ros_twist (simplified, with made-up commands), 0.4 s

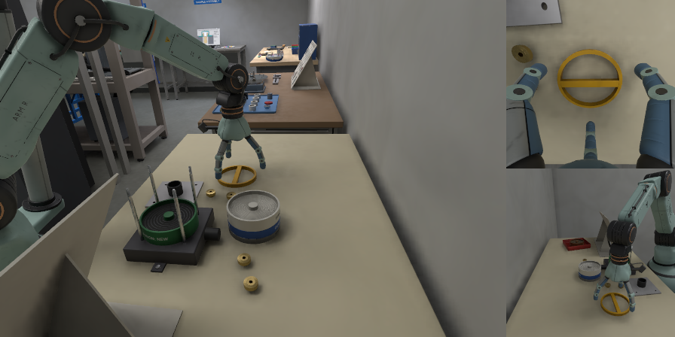R 416 324 46, -1 0 -100, 59 81 -1, 140, tips 0 -78 147, 68 39 147, -68 39 147. Base. Camera 500 -430 431, -4 88 -47, 100 2 -5

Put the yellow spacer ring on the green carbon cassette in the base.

twist: {linear: {x: 0.000, y: 0.000, z: -0.070}, angular: {x: 0.00, y: 0.00, z: 0.00}}
gripper: {position: 0.114}
thumb: {thumb_x: 0.000, thumb_y: 0.030, thumb_z: 0.000}
index: {index_x: -0.032, index_y: -0.017, index_z: -0.001}
middle: {middle_x: 0.032, middle_y: -0.017, middle_z: -0.001}
cmd_vel: {linear: {x: 0.000, y: 0.000}, angular: {z: 0.000}}
